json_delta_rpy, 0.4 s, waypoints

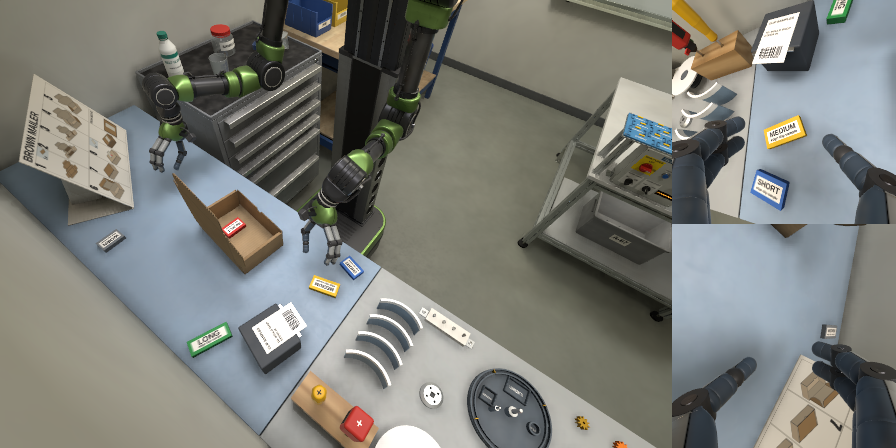R 606 -312 958, 62 17 -77, 74 20 64, 58, tips 0 -38 146, 12 38 147, -12 37 147. L 561 275 966, 59 34 -73, -6 -89 -46, 82, tips 0 50 145, 12 -49 147, -12 -50 147. Base. Camera 895 521 1711, -49 -29 -82, -59 80 7

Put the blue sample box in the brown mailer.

{"right": {"position": {"x": -0.1, "y": -0.6, "z": -0.2}, "grip": 0.47, "thumb": {"thumb_x": 0.0, "thumb_y": 0.5, "thumb_z": 0.0}, "index": {"index_x": 0.0, "index_y": -0.4, "index_z": 0.0}, "middle": {"middle_x": 0.0, "middle_y": -0.4, "middle_z": 0.0}}, "left": {"position": {"x": -39.8, "y": 20.3, "z": -20.0}, "rotation": {"roll": -19.3, "pitch": 15.6, "yaw": 35.2}, "thumb": {"thumb_x": 0.0, "thumb_y": 0.6, "thumb_z": -0.1}, "index": {"index_x": 0.0, "index_y": 0.1, "index_z": 0.1}, "middle": {"middle_x": 0.0, "middle_y": 0.3, "middle_z": 0.0}}, "base": {"forward": -0.3, "left": 0.6, "turn_left": 0.0}}
